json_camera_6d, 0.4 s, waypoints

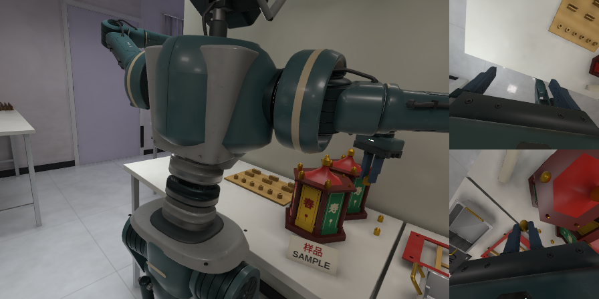R 407 77 665, -9 96 27, -28 -29 92, 17. L -141 -219 1028, -8 96 28, 81 22 -54, 110. Base. Camera 463, 9 -96 -27
{"right": {"position": [0.407, 0.077, 0.665], "rotation": [-0.956, -0.001, -0.294, -0.281, -0.288, 0.916], "gripper": 0.017}, "left": {"position": [-0.141, -0.219, 1.028], "rotation": [0.582, -0.180, 0.793, 0.809, 0.223, -0.543], "gripper": 0.110}, "base": [0.000, 0.000, 0.000]}

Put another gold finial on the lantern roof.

{"right": {"position": [0.399, 0.058, 0.722], "rotation": [-0.959, -0.008, -0.282, -0.268, -0.287, 0.920], "gripper": 0.000}, "left": {"position": [-0.141, -0.219, 1.028], "rotation": [0.582, -0.180, 0.793, 0.809, 0.222, -0.544], "gripper": 0.110}, "base": [0.000, 0.000, 0.000]}
